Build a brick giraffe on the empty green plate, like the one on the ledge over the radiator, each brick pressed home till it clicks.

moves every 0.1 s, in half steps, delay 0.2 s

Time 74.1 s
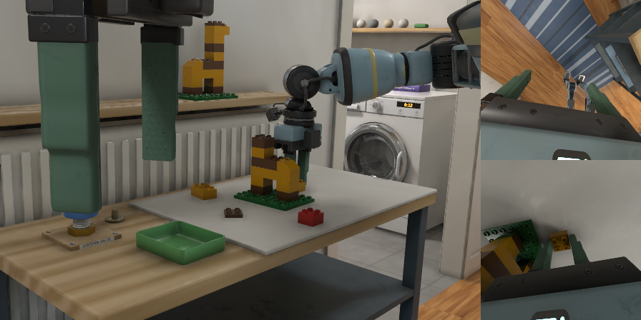C512 R532573537500600499565500576031e608506533 L486519325500600501517499599110e538464269

R500482500
R500460500
R500438500
R500420500
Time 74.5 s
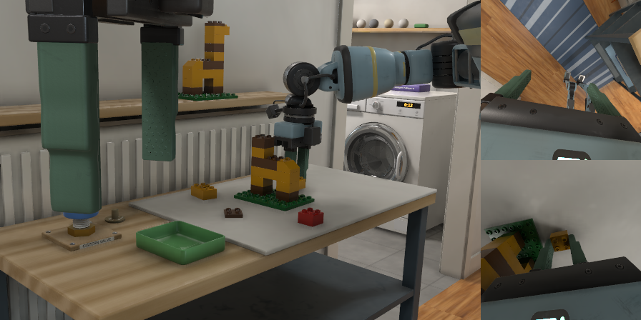C512 R532569537500600499565501576030e609506533 L486519325500600501517499599110e538464269

R500406500
R500398498502502498500
R489398491
R473408479
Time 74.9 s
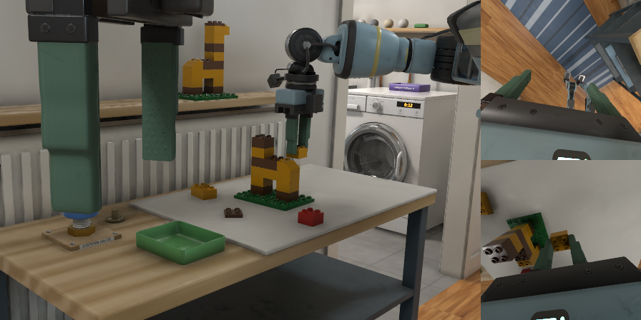C512 R532549537500600500565500576030e608504533 L486519325500600501517499599110e538464269

R451436461
R434468449500502498500e429472492
R430494448
R441512456
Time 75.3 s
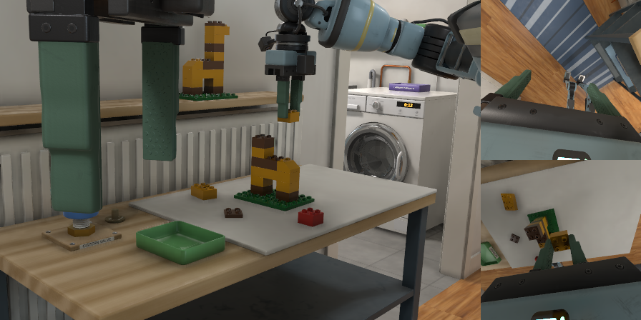C512 R525535531501600500565499576030e601501533 L486519325500600501517499599110e538464269

R465526472
R485526490
R496518496
hold
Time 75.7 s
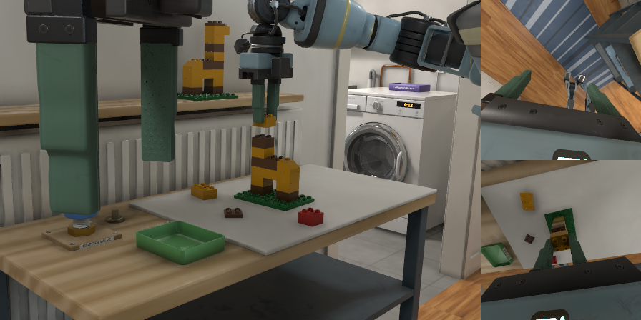C512 R514539523502600500566499575030e588498531 L486519325500600501517499599110e538464269

hold
hold
R500510502
R500518502
R500514502
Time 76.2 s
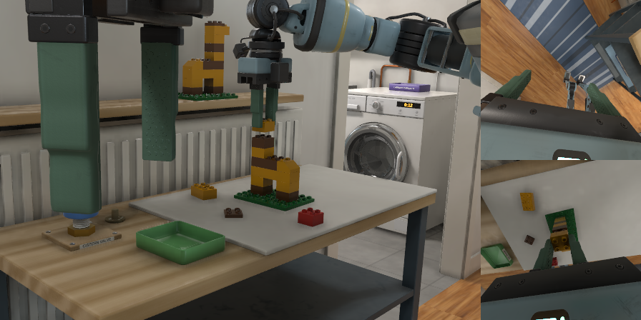C512 R514540523501600500566499575030e588498531 L486519325500600501517499599110e538464269

R500506502
R500510500
R500518500
R500522500
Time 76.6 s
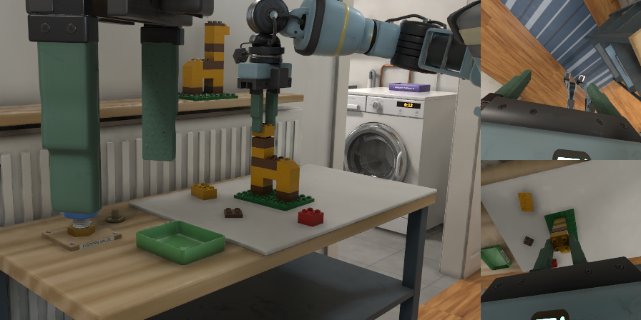C512 R514542523501600500566499575030e589499531 L486519325500600501517499599110e538464269

hold
R500510500
R500502500
hold
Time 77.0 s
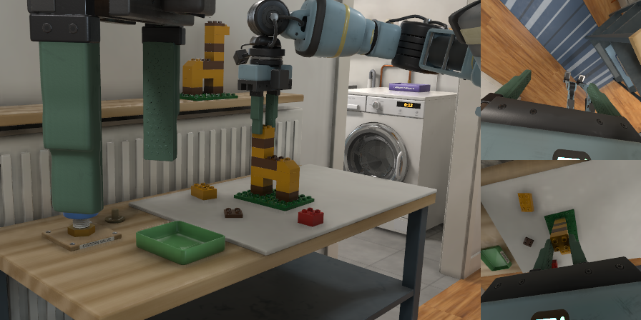C512 R514543523501600500566499575030e589499531 L486519325500600501517499599110e538464269

R500500500
hold
hold
R500500500500500500518
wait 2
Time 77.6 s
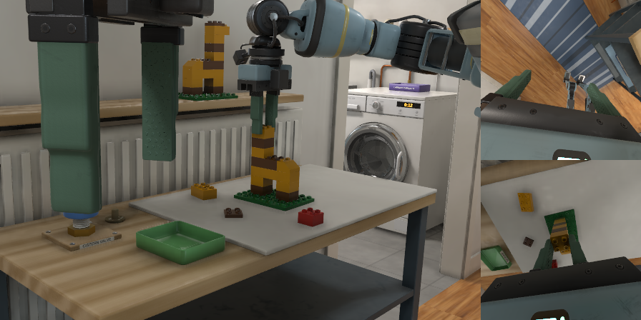C512 R514543523501600500566499575030e589499531 L486519325500600501517499599110e538464269

hold
R500492500
R500476500
R492456499500502500500
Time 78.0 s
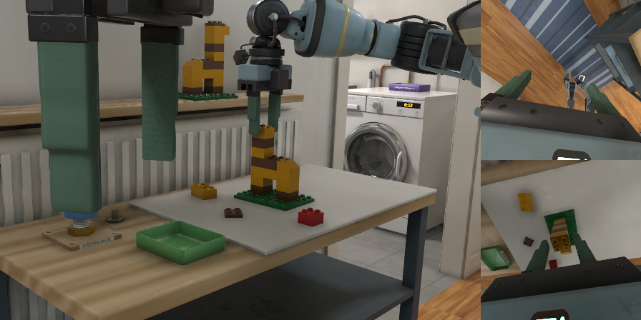C512 R514543523501600500566499575048e589499531 L486519325500600501517499599110e538464269

R475444497500504500500
R451450496500508500500e450472484
R423470495500510500500e429470474
R407494493500510500500
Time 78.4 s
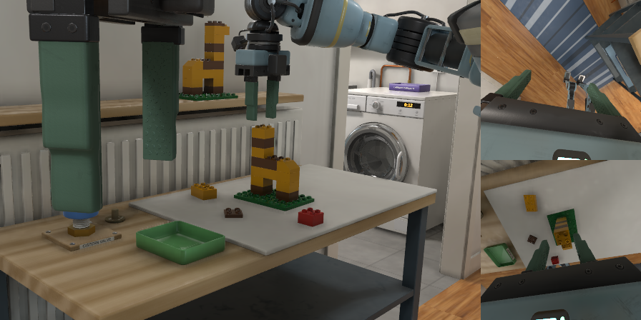C512 R510533523501600500568499574048e582495529 L486519325500600501517499599110e538464269

R405516493500512500500
R419544495500512502500
R445572496500512502500
R470592499500512502500
